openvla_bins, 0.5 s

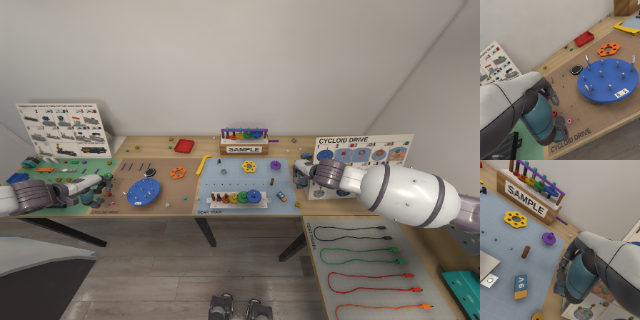R 265 99 753, 0 65 76, 0 -76 65, 0, tips 24 42 133, 27 72 135, 9 55 84. L -594 161 708, -1 64 77, 0 77 -64, 16, tips 24 -33 134, 26 -84 135, 8 -54 93. Base. Head 9 50. Camera 710, 0 -64 -76

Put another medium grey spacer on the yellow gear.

120 122 119 128 128 128 0 128 129 128 129 127 128 128 128 127 128 128 128 128 128 128 35 128 128 128 128 128 128 128 128 128 128 128 128 128 128
